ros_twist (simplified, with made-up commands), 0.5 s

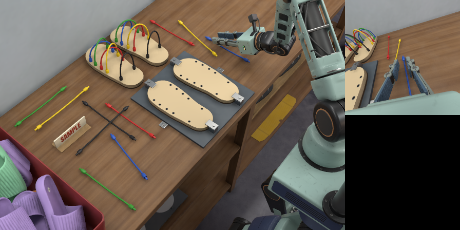R 582 -297 43, 88 -2 -47, -2 -100 0, 25. Base. Camera -46 761 1191, 38 -46 -80, -77 -63 0

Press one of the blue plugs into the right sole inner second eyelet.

twist: {linear: {x: 0.041, y: -0.006, z: -0.021}, angular: {x: 0.00, y: -0.05, z: 0.02}}
gripper: {position: 0.025}
cmd_vel: {linear: {x: 0.000, y: 0.000}, angular: {z: 0.000}}
